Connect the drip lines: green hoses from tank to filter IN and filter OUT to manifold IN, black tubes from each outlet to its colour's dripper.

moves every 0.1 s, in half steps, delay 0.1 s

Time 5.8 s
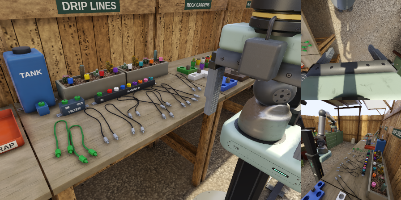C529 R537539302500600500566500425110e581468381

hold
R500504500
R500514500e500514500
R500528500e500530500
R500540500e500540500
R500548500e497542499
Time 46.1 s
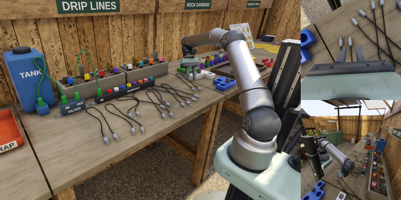C529 R567610518514586451404499472028e594541465

hold
hold
R504510491496500498500
R506520480491500496500
R507526474480500494500
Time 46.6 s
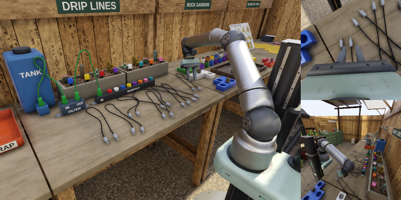C529 R568611516515585449404500471028e594541465

R509526473474498493500
R507530477477498493500
R506530480485500495500
R502530489
R501524494
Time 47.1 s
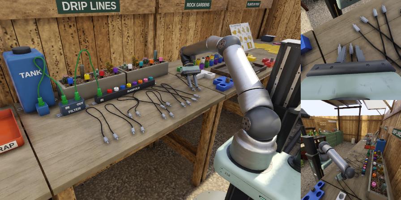C529 R570619510520573435404500471028e593547469

R499514498
R500504500
hold
R500500500500500500472
hold
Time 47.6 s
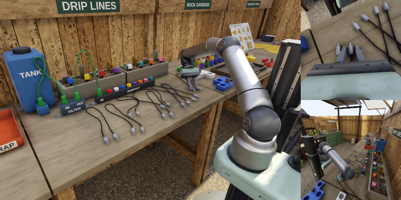C529 R570621509520573435404500471026e593548470

hold
hold
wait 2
R494478502
R485456502504498502500
R463454505517496508500
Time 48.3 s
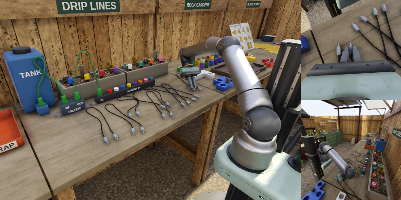C529 R569618510520574435404500471012e592548469

R444462509529496515500e498452468
R433470510541494519500e504438457
R431476511548492524500
R428476510552490526500
R427478511552490526500
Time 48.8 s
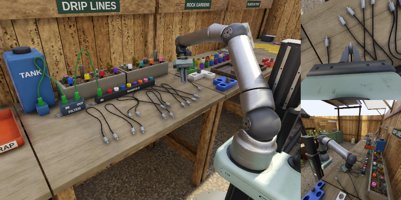C529 R552609512509593465407495464012e592533459

R427480511552492526500
R427480511552492526500
R429478512552490526500e510452437
R428478513555490527500e507458441
R428480513553490528500
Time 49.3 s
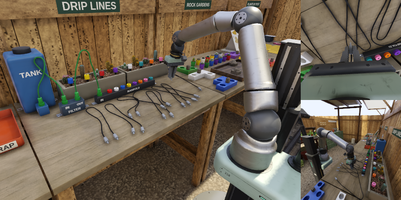C529 R532604515486598514412494453012e593517441

R425482512552490526500
R428484517551492524500
R430486523548492524500
R433496533538494519500
R439504539525496513500
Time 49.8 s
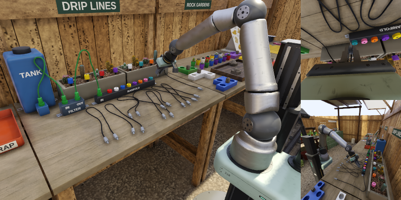C529 R512599520462576554417499444012e588511429

R455510538513498506500
R473510532
R488508519501500502500
hold
hold
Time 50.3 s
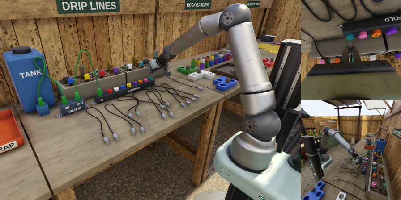C529 R504601528458569559418500443012e578515433

hold
R498510501503500501500
R497518499
R499518498
R503516501
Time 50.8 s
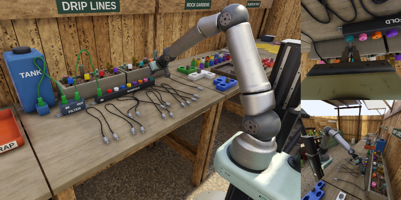C529 R503604527458568560418500442012e576515432

R500528500
R500538500497500499500
R501548497492500495500
R502550499491500494500
R502550496
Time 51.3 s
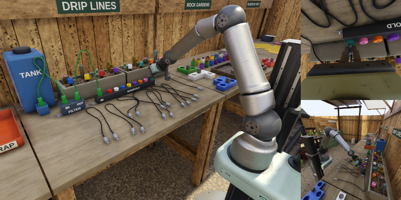C529 R504607528457567560418500442012e573516433

hold
hold
R502518499494500494500
R500500500498500497500
R500496500499500498500
